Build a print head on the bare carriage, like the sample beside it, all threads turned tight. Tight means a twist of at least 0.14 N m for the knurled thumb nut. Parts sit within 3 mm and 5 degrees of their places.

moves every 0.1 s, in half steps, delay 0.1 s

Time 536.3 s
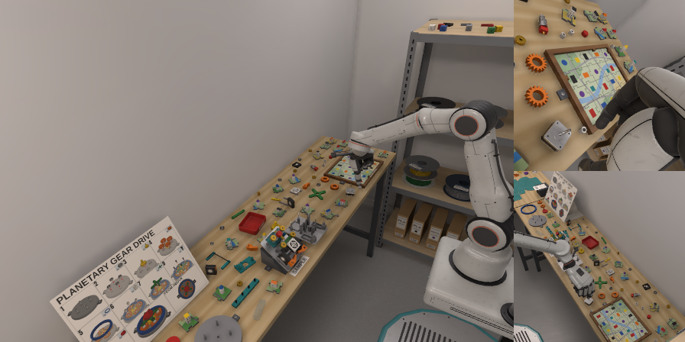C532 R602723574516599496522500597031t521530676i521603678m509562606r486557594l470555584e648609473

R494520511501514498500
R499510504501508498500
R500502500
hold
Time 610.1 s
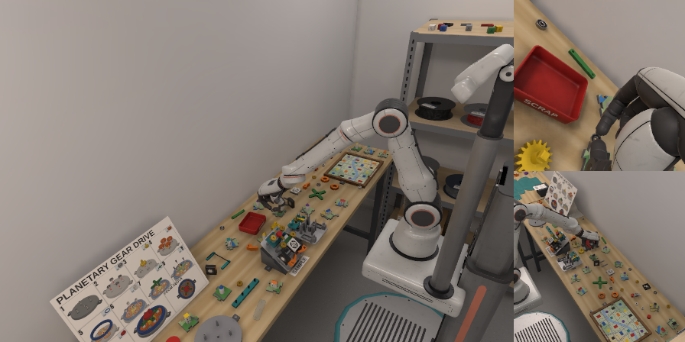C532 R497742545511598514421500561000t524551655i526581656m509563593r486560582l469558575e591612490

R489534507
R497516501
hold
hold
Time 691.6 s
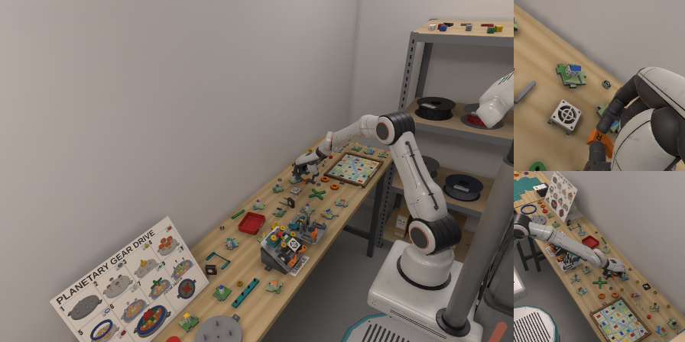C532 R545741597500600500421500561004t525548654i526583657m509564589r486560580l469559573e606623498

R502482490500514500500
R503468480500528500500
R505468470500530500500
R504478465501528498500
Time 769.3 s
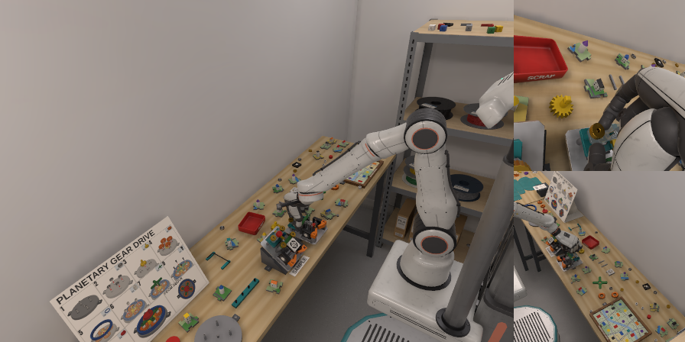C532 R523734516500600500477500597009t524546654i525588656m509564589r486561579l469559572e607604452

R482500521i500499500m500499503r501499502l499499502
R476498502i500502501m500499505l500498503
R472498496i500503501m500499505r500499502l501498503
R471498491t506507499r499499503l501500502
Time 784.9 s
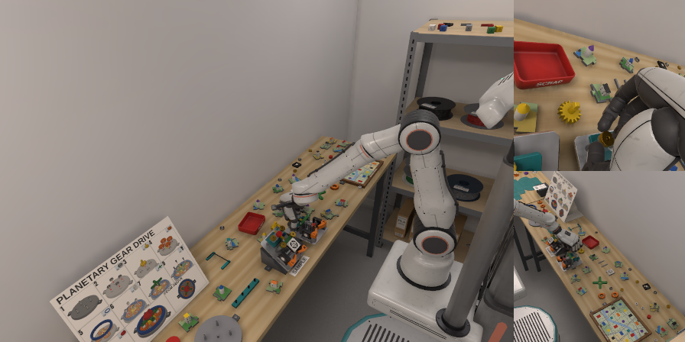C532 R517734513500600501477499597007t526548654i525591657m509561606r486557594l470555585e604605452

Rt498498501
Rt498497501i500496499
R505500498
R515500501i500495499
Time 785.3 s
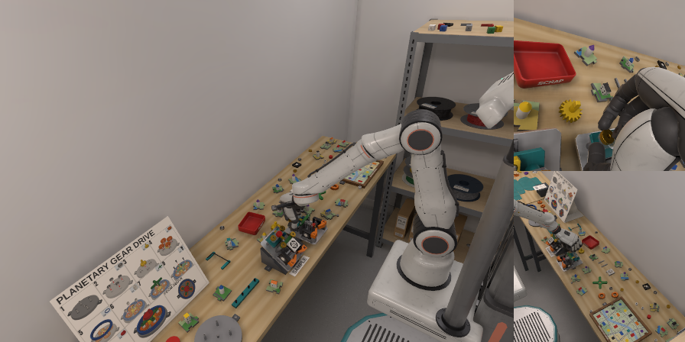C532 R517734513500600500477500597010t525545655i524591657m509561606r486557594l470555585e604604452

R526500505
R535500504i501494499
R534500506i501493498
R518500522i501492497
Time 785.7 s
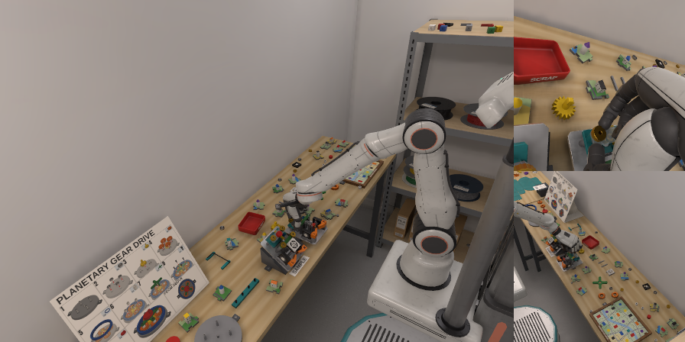C532 R522734515500600500477500597010t524545655i525590658m509561606r486557594l470555585e607604452

R499502536i501493497
R484500526i500499499
R477498504i499503501
R472498496t503505499
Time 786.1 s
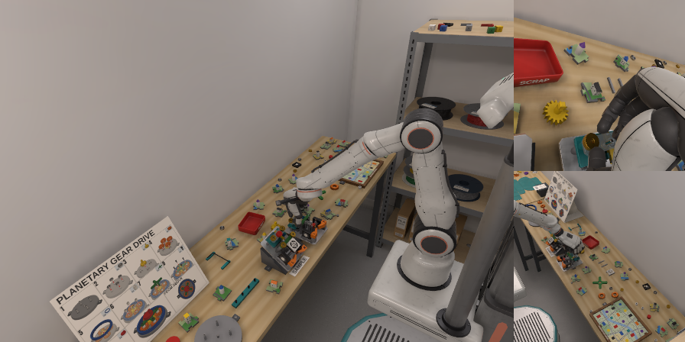C532 R520734519500600500477500597012t520540656i525586656m509561605r486557594l470555585e604605454

R471498493t505507498
R485500477t506509498
R503500465t505510497i500501500
R520498475t502504499
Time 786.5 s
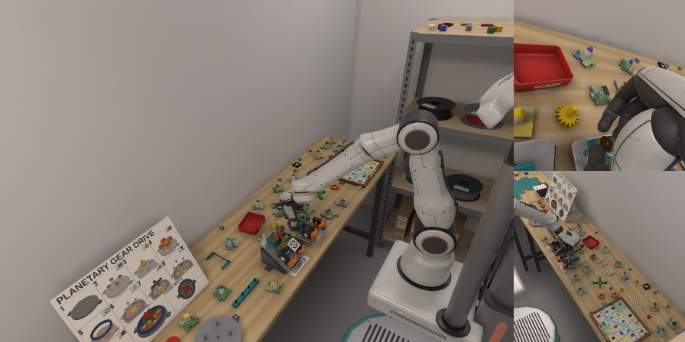C532 R517734514500600500477500597007t526547654i525588656m509561606r486557594l470555585e603605453

R526498495t499499500
R533500504i500497499
R533500508i500495499
R519500524i500493498
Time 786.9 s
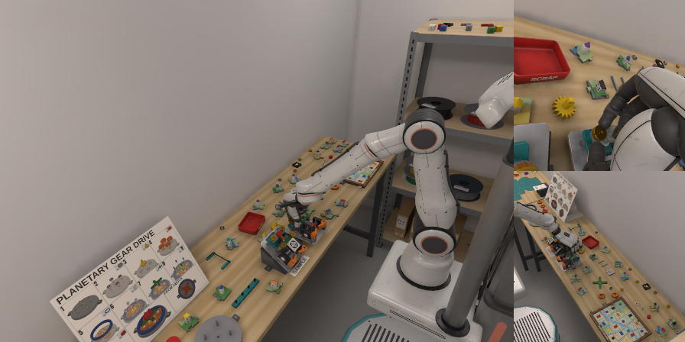C532 R522734515500600500477500597009t525546654i524591657m509561606r486557594l470555585e607604452

R499500538
R484500526i500498500
R477498504t500501500i500501500
R472498496
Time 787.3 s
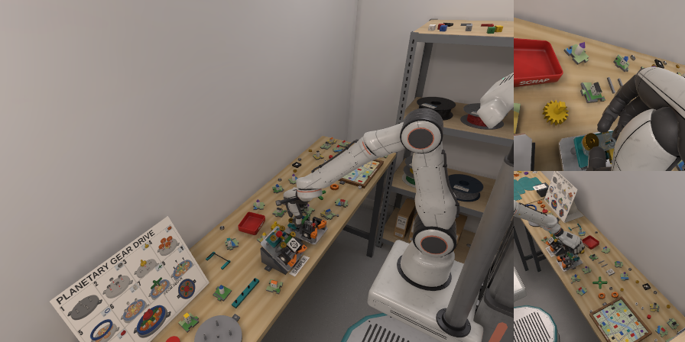C532 R520734519500600500477500597012t520541655i525587657m509561605r486557594l470555585e605604454

R471500493t505506500i500501500
R483500477t507508499
R501500464t507510498
R518498475
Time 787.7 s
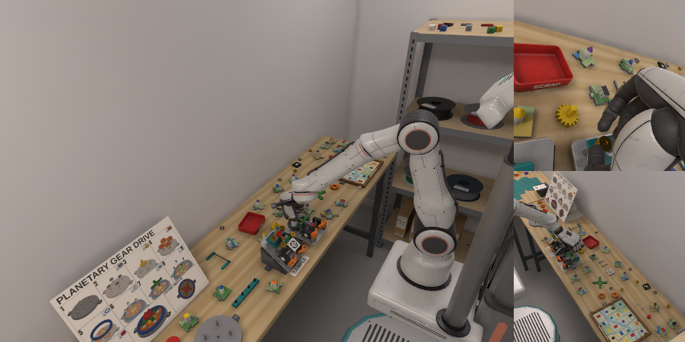C532 R517734514500600500477500597007t526546655i525588657m509561606r486557594l470555585e603605453

R526498495t499500500
R532502506t498498500
R533502508t498497500i500495498
R519500522t499498500i500494498
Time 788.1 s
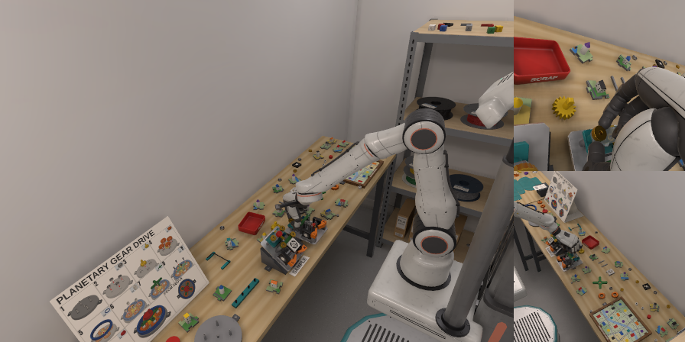C532 R522734515500600500477500597009t525546654i525591657m509561606r486557594l470555585e607604452

R499500536i500494498
R484500526i500498500
R477498504i500501500
R472498496t503505500
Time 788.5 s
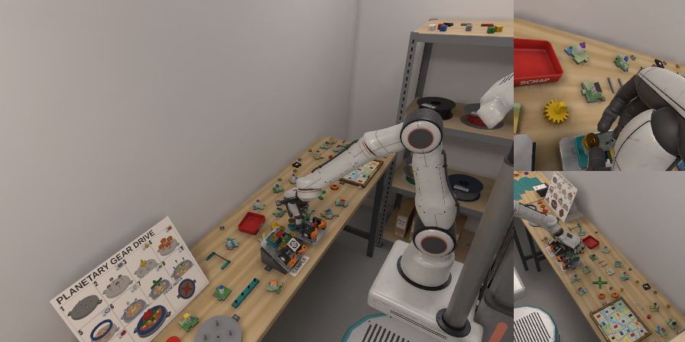C532 R520734519500600500477500597013t520540655i525587656m509561605r486557594l470555585e604604454

R471498493t505507499i500501500
R484498479t506509498
R503500465t505510497
R518498475
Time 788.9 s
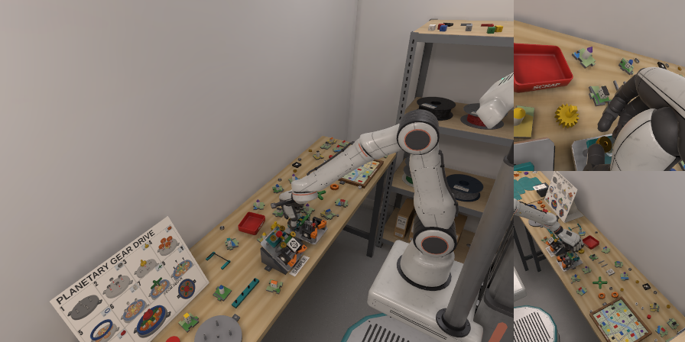C532 R517734514500600500477500597007t526547654i525588656m509561606r486557594l470555585e603605453

R526498495t499499500
R533502504t498497501
R534502506i500495499
R519500524i500493499
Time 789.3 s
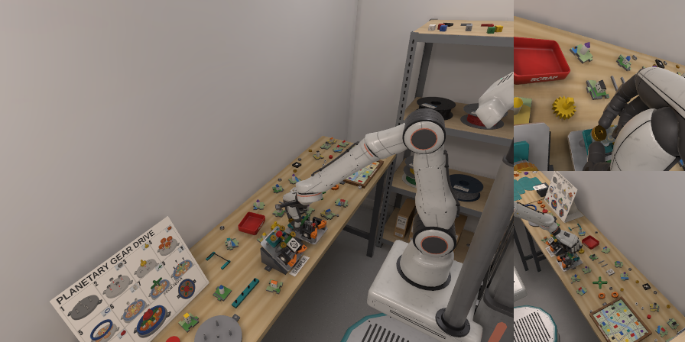C532 R522734515500600500477500597009t525546654i525591657m509561606r486557594l470555585e607604452

R499500538
R484500526i500498499
R477498504i500501500
R472498496t503505499
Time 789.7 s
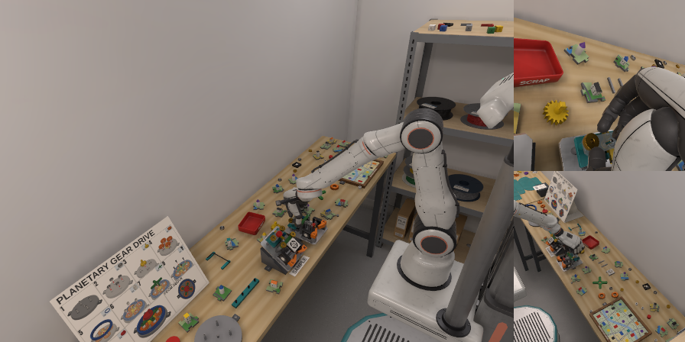C532 R520734519500600500477500597013t520540656i525587656m509561605r486557594l470555585e604605454

R471498493t505507499
R483498477t507509498
R503500465t506510498
R518498475t502504499
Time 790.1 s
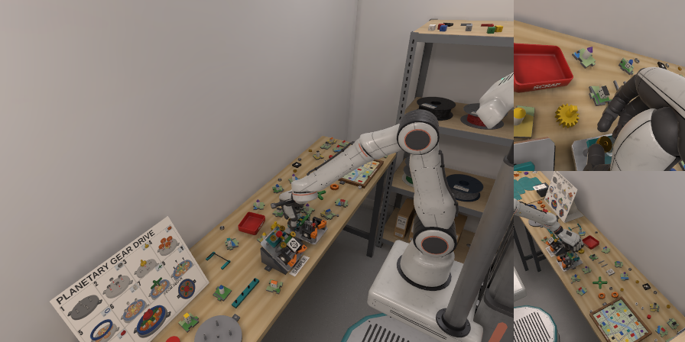C532 R517734514500600500477500597007t526547654i525588657m509561606r486557594l470555585e603605453

R523498496t499499500
R518502513
R512502519498500499500t498497500i500496498
R504498512500488500500i500496498
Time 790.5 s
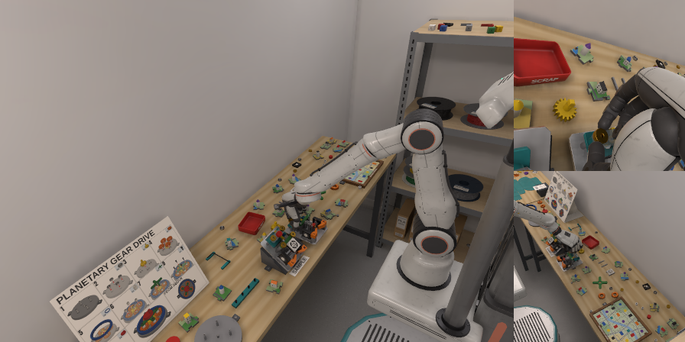C532 R519734516500600500477500597008t525546654i525589657m509561606r486557594l470555585e605604453

R500498504500474500500i500498499
R501498503499462502500i500499500
R499498502499454502500i500501500
R502498501499456502500
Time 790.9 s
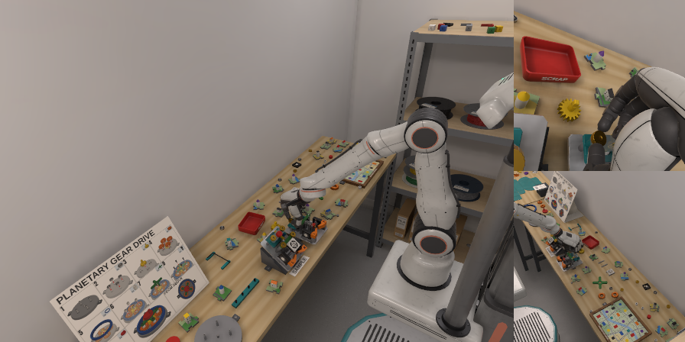C532 R519735517501600500451501587009t525544654i525588656m509561605r486557594l470555585e609603453

R502498501499468502500
R502498501500482500500
hold
hold
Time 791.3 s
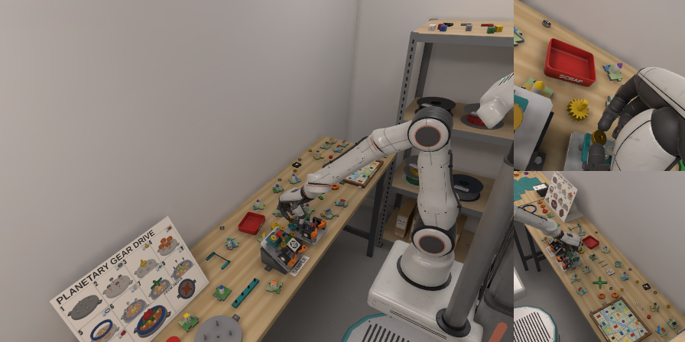C532 R519734517501600500438500579009t524545654i525588656m509561606r486557594l470555585e610603453

hold
R501500503499502502500t500505500i500496500
hold
Rt500500501i500496500
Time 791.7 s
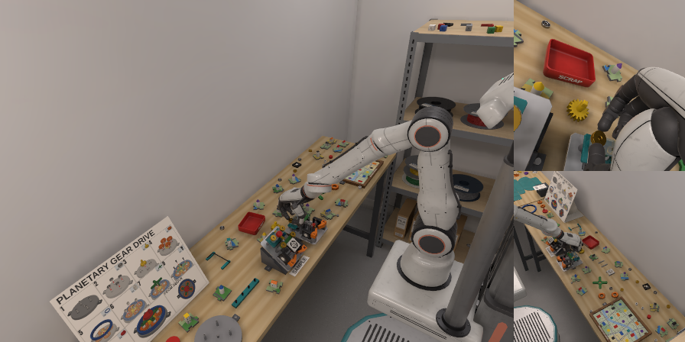C532 R519735517500600500439500579007t524546655i525586656m509561605r486557594l470555585e610603453

Rt500499500i500501500
Rt500507497i501494497m500500498r500500498l500500498
Rt502516493i503486493m500500495r500500496l501500496
Rt503521490i504481490r500500496l501501496
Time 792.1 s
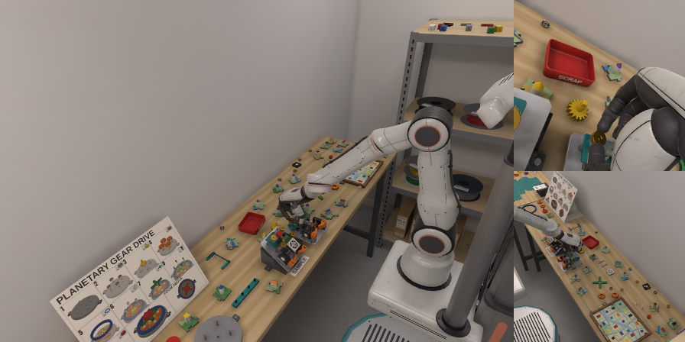C532 R519735517500600500439500579005t524546654i526584655m509561603r486557592l470555583e610603453

R499498502500502500500i503483491m500500495r500500496l501501496
R500498500500516500500t503520491i503483491m500500495r500500496l501501496
R502498501502532501500r500500496
R502498501502540501500i503483491m500500496r499501496l500501497
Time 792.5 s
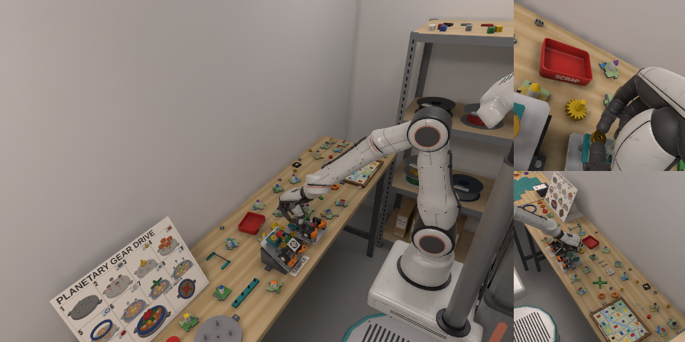C532 R519735517500600500449500586004t524547654i528583655m509561597r486557586l470557578e609603453

R500498500500542500500t503520491m500500496r499501496l500501497
R500498500500542500500
R500498500501540498500t504520491m500501496r500501496l500501497
R502498501501540498500
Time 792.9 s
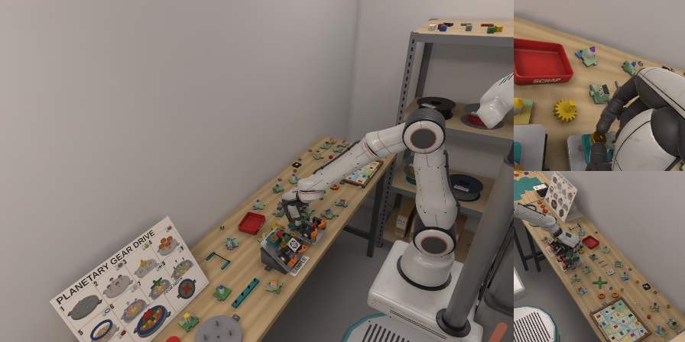C532 R519734517499600500478500597004t522547654i527583655m509562592r486558582l469558574e605604453

R500498500500540500500
R500500500500540500500t506520491m500502498r499502499l500501499
R500498500501542498500
R500498500501542498500
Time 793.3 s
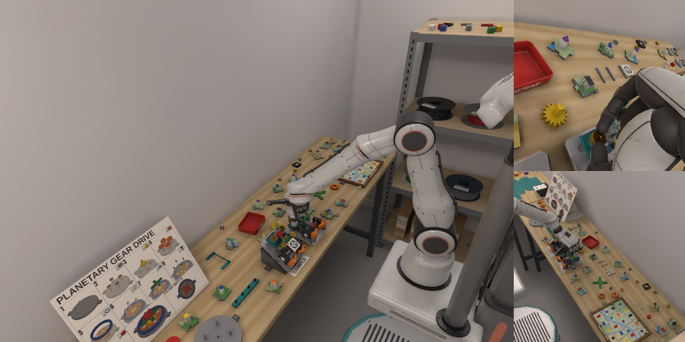C532 R520734516499600500508500600005t522548654i527583656m509564589r485560580l469559572e598606454

R500500500500538500500
R502500501500524500500
hold
hold
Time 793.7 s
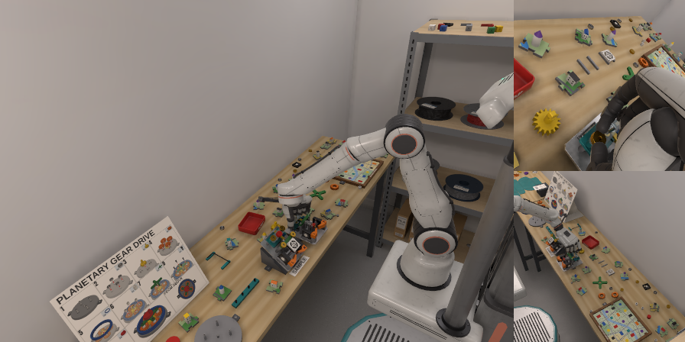C532 R519734516499600501526500597005t522548654i527583656m509564589r485560580l469559572e594608455

R502498501500500500500
Rt507520491r500501499
hold
hold
hold
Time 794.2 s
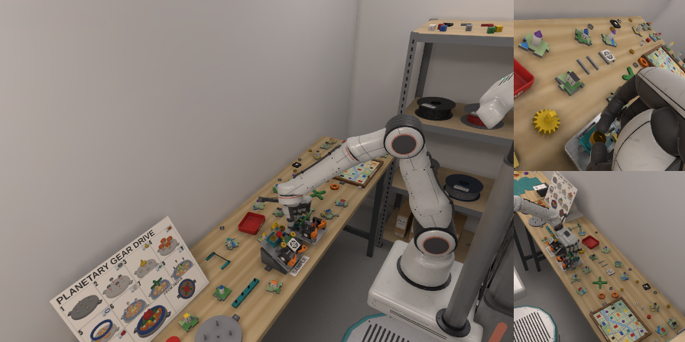C532 R519734516499600501526500597005t522548654i527583656m509564589r486561579l469559572e594608455

hold
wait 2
Rt507519491i502484491
Rt504509496i501492496
Rt499500500i501500500
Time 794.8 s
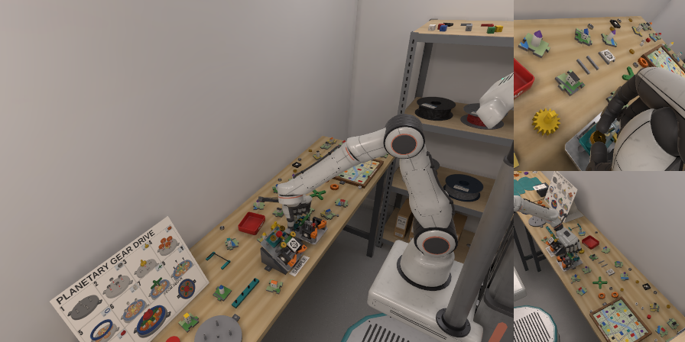C532 R519734516499600501526500597005t522548654i526583656m509564589r486561579l469559572e594608455

Rt500499500i501501500r501500500l499500500
Rt500499500i500502500
Rt501498500i500502500
Ri500502500r499500500l501500500
Rt500498500
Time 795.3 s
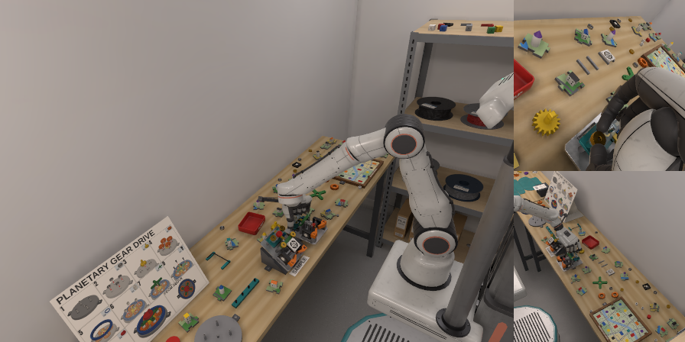C532 R519734516499600501526500597010t522544654i527587656m509564589r486561579l468559572e594608455

hold
hold
Rt501501500i499502500m500498506r500499502l501499502
R502500501498488499500m500497510r500497509l502496505
R501500503498472499500t502501500i499502500m500497511r500499507l501497508
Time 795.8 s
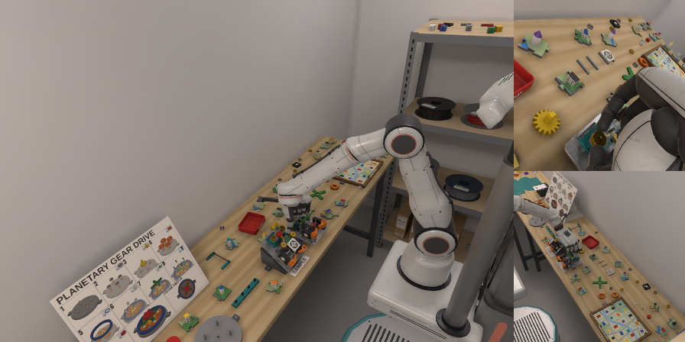C532 R519734516499600500525500597010t523544654i526588656m509563592r486560581l468559573e594608455

R501498503500452500500m499500508r500499504l501499504
R501498503500434500500m500501505r500500503l501500502
R504498501499424502500l501500502
R504498501499422502500t500501500m500500501r500500503
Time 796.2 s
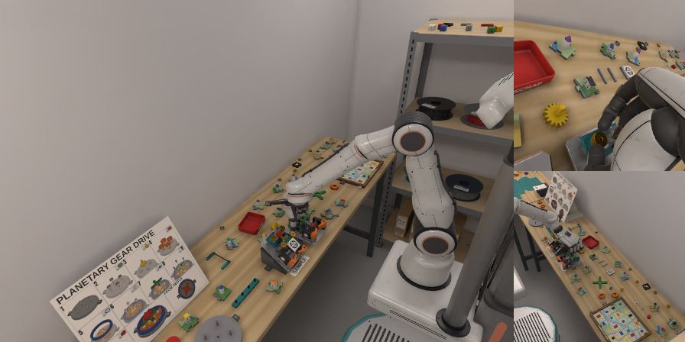C532 R519735517501600500484500599011t524544654i525589656m509562603r486558588l470556579e604605453

R502498501499432502500r500500503l500500502
R502498501499446504500r500499502l500500502
R502496501499466504500
Rt500500501
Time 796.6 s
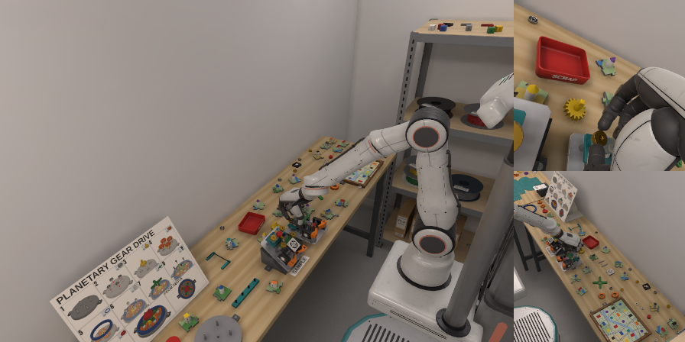C532 R519735517501600500441501581010t524544654i525589656m509562603r486558591l469556582e610603453

R502498501
R502500501500500500500
hold
Rt500500499
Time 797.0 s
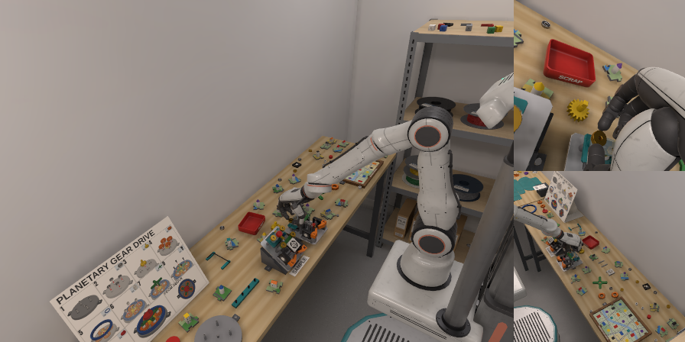C532 R519734517500600500439500579010t524544655i525589656m509562603r486557592l469556583e610603453

hold
R502498501i500496501m500500502r500500502l501500502
R501498503i500496500
Ri500495500r500500502
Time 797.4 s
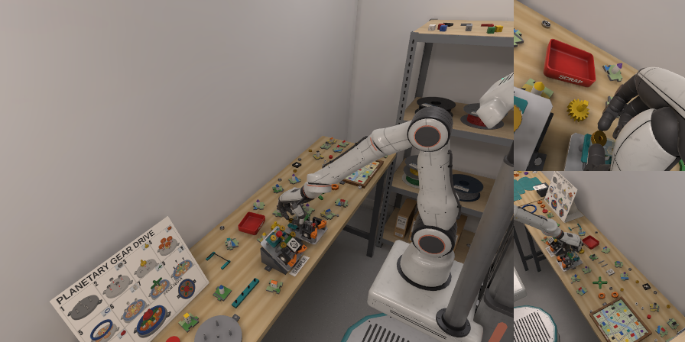C532 R519734517500600500439500579009t524544654i525588657m509562604r486557593l470556584e610603453

Ri500495500
Ri500495500
Ri500499499
Rt501508497i502493496m500500498r500500498l500500499
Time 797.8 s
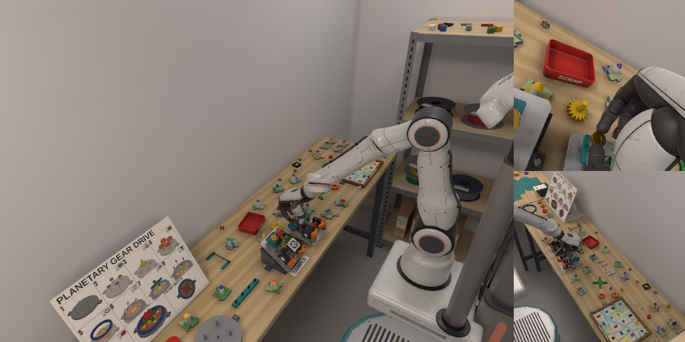C532 R519734517500600500439500579008t524543654i525584657m509562605r486557594l470556584e610603453

Rt502516494i503487492m500500496r500500496l500500496
Rt502521491i503481489m500500495r500500496l501500496
Ri503482490m500500495r500500496l501501496
Rt502520492i504481490m500500495r500500496l501501496
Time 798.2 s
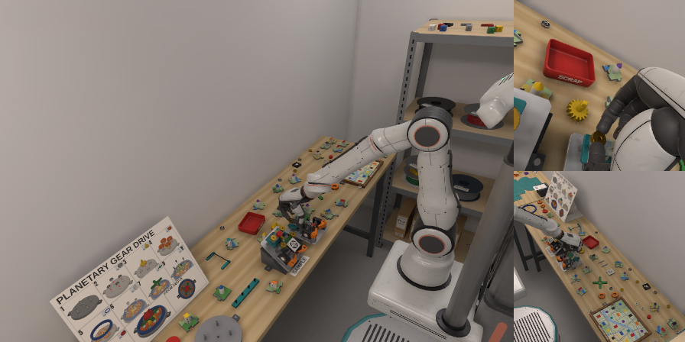C532 R519735517500600500439500579004t525546653i526582656m509562600r486557589l470556580e610603453

Rm500500496r500501496
Rm500500496r500501496l500501497
Rm500500496r500501496l500501497
hold
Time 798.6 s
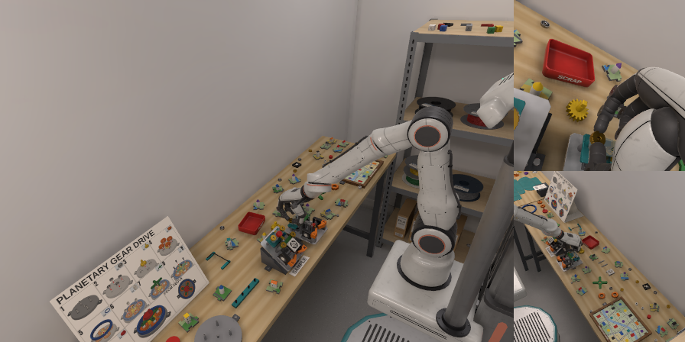C532 R519734517500600500439500579004t524546654i530582656m509562594r486558584l470558576e610603453

Rm500501496r499501496l500501497
R501500498502508501500
R503500499502524501500
R503500499500536500500t505520491m500501498r500502498l500501499
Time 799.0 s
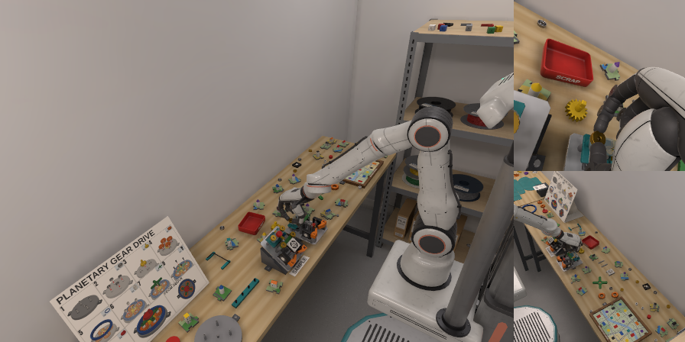C532 R519734517500600500446500584004t523547654i530582656m509563590r486559581l469559573e610603453

R503500499500540500500
R503498499502540501500
R502498501502540501500
R500500500501542498500
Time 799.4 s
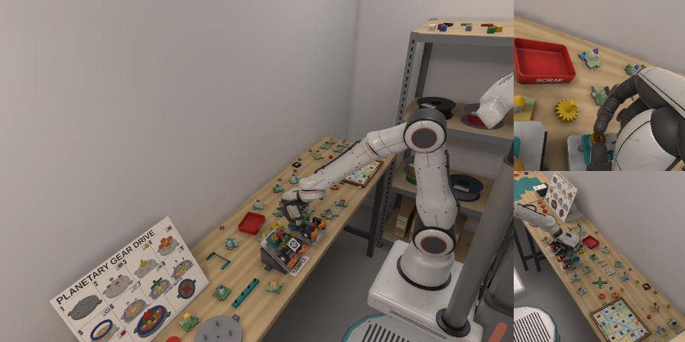C532 R519734517499600500474500596004t522547653i530582656m509564589r486560579l469560572e606604453

R501498498501540498500
R503498499500540500500t508519491r500501500
R502500501500540500500
R500498500501540498500
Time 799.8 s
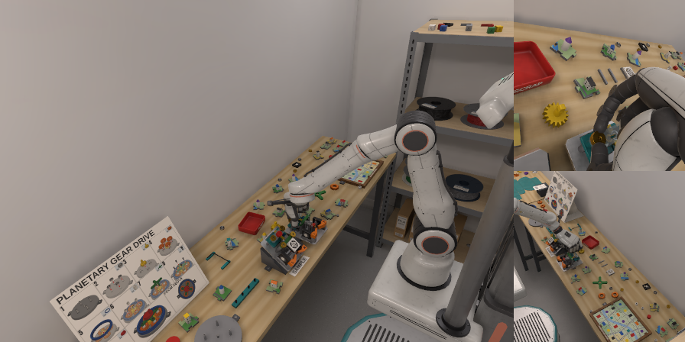C532 R519735516499600500504500600004t521547653i530582656m509564589r486561580l469560572e599606454

R500498500501540498500t509520491
R500498500500532500500
hold
hold
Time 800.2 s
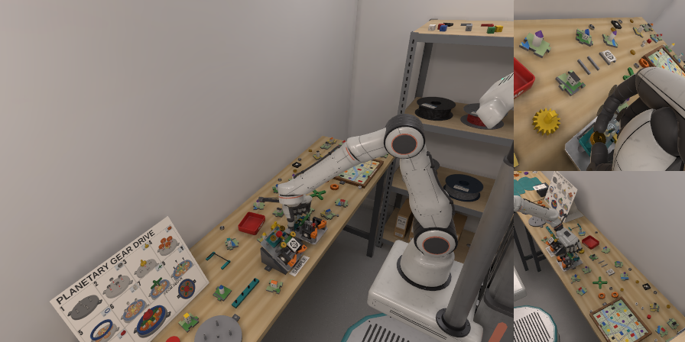C532 R520735516499600501526500597004t521547653i530582656m509564589r486561580l469560572e594608455

Rt508515494i499484491
Rt502505498i499495497
Rt500499500i501500500
Rt500499500i502501500
